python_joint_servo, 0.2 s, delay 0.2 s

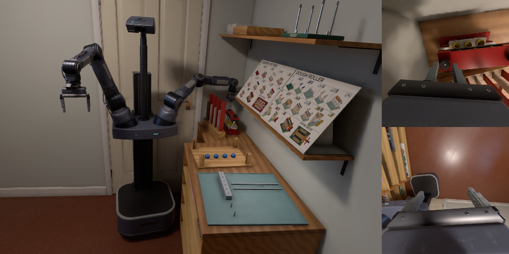R joints -11 1 -29 93 -19 81 -16, 362 -398 350, 0 0 -100, 0 -100 0, 110. L joints -46 -55 -101 44 -58 88 -21, -130 765 181, 0 -1 -100, 93 -37 0, 34. Torso joints 574. Base. Camera 1693 -185 772, -88 29 -37, 29 96 7
right.servo_j([-0.190, 0.016, -0.501, 1.616, -0.329, 1.410, -0.273])
right.gripper.move(0.110)
left.servo_j([-0.795, -0.961, -1.770, 0.766, -1.009, 1.531, -0.363])
left.gripper.move(0.034)
torso.move(0.574)
base.move(0.000, 0.000, 0.000)

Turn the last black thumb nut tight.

left.servo_j([-0.840, -0.871, -1.751, 0.598, -0.988, 1.698, -0.433])
